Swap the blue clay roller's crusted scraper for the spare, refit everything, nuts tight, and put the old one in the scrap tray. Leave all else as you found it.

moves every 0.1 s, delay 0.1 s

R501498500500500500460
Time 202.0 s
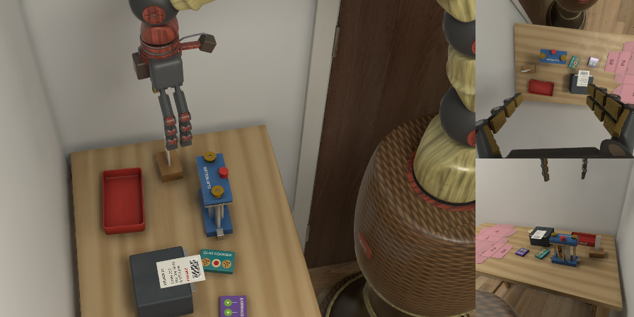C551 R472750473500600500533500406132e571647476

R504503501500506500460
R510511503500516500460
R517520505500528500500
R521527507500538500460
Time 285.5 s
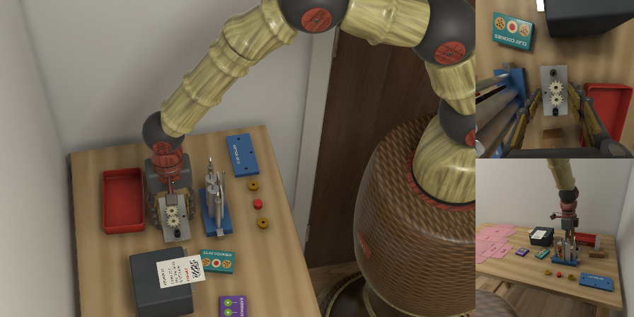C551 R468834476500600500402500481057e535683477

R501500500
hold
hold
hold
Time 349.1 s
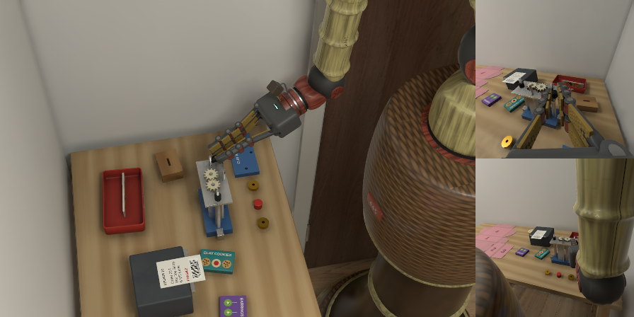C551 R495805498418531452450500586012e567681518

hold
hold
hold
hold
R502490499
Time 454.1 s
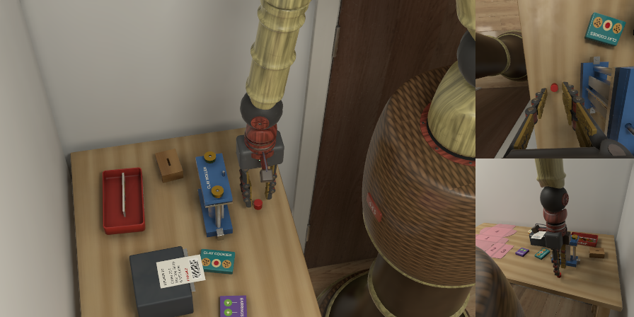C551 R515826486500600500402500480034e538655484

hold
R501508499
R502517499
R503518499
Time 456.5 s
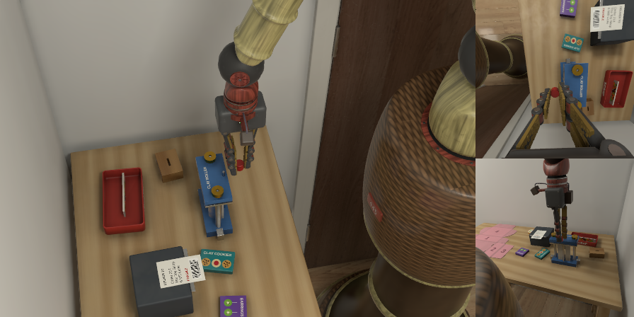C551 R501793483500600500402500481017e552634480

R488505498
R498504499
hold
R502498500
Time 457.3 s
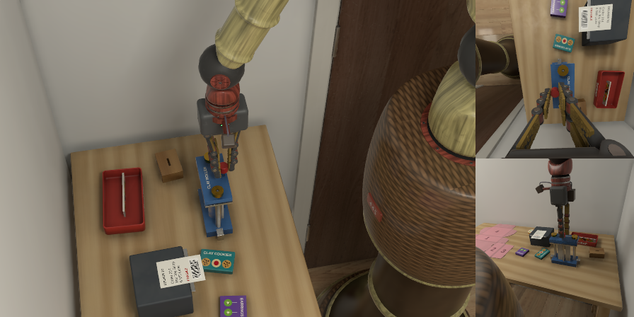C551 R496795482500600500402500481017e550636480

hold
hold
R502499499
R501500499
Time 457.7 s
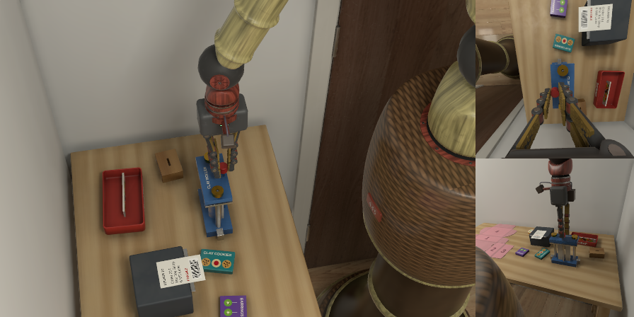C551 R496795482500600500402500480017e550636480

R501502499
R501503500
R502503500
R501503500
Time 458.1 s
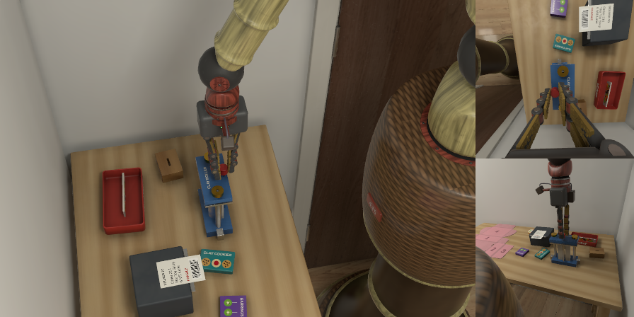C551 R496797482500600500402500480017e549637480

R501503500
R501503500
hold
hold
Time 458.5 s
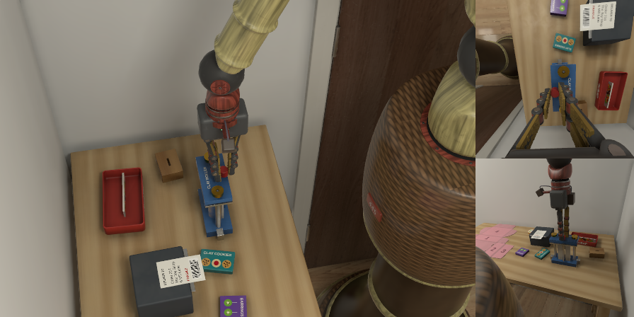C551 R496799482500600500402500480017e548638480

hold
R501502500
R501507500
R501509500
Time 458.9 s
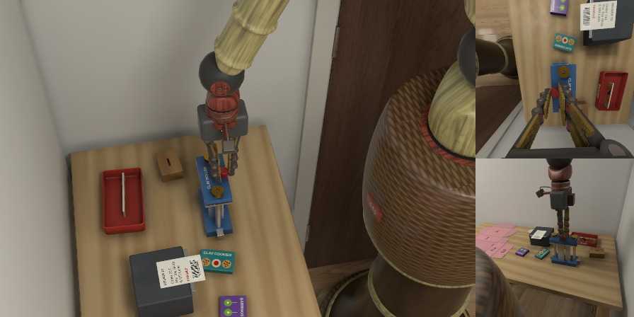C551 R496799482500600500402500481017e547639480

R501511500
R501513500
R501515500
hold
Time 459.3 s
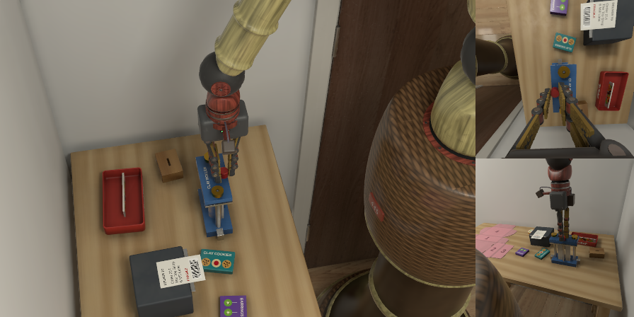C551 R496799482500600501402500481017e546640480

R501515500
hold
hold
R501505500
R501498500
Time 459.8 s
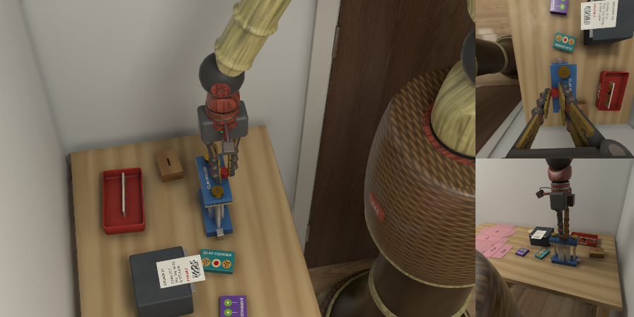C551 R496799482500600501402500481017e546640480

R501496500
hold
hold
hold
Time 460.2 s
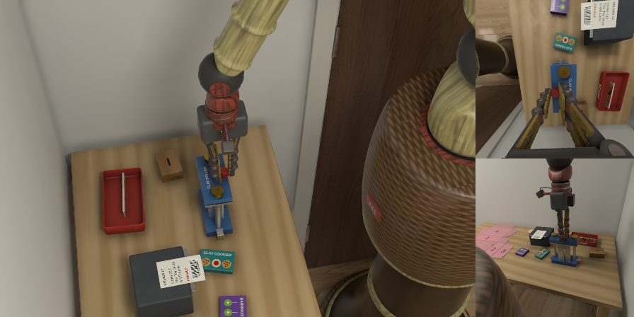C551 R496799482500600500402500480017e547639480

hold
hold
R500497500500500500523
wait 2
R501498500
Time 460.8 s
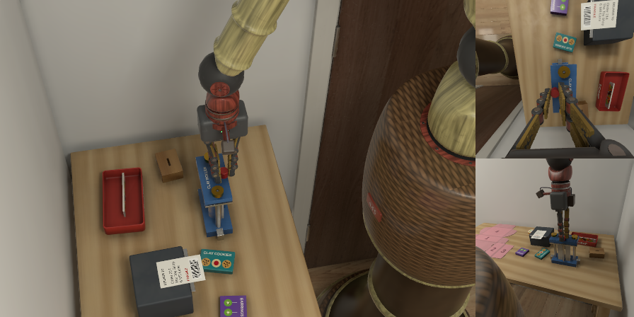C551 R496799482500600500402500480017e547639480

hold
hold
hold
hold
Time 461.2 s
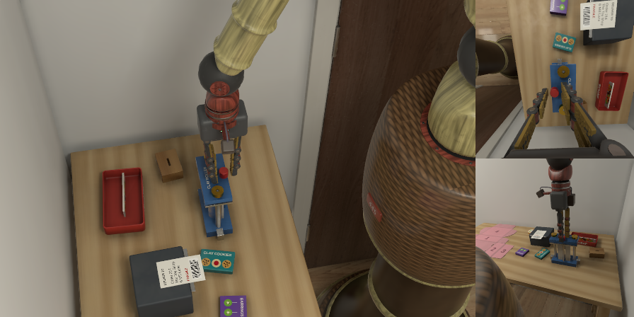C551 R496799482500600500402500480038e547639480

hold
hold
hold
R501487500500500500540
R502475499500500500540
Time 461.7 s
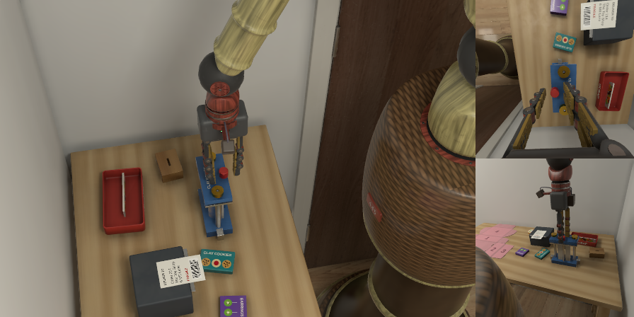C551 R496799482500600500402500480040e548638480

R505462499500500500540
R512456499500500500540
R517454499500500500540
R522456499500500500540
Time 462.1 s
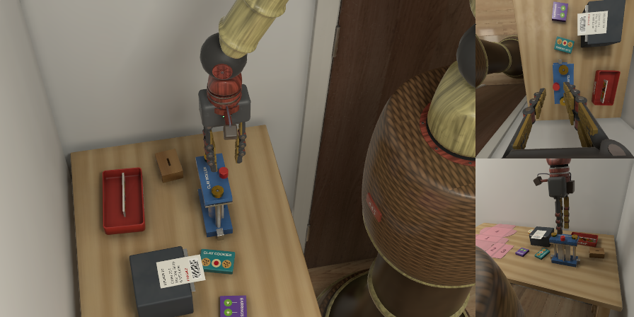C551 R499784482499600500402500480045e561627480

R522462499500500499540
R519468499500500499540
R513478500499500499540
R508486500499500499540
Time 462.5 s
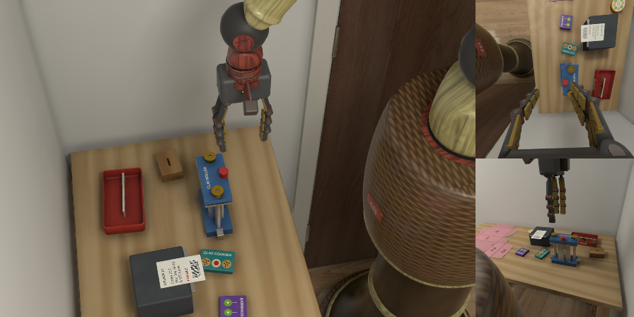C551 R507769481499600500402499480079e575619479

R504493500500500499540
R502497500500500500539
R502499500500500500500
hold
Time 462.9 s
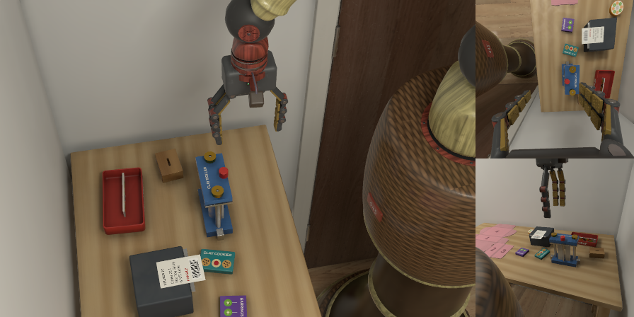C551 R508767481500600500402500481114e576618479

hold
R501498501
hold
hold
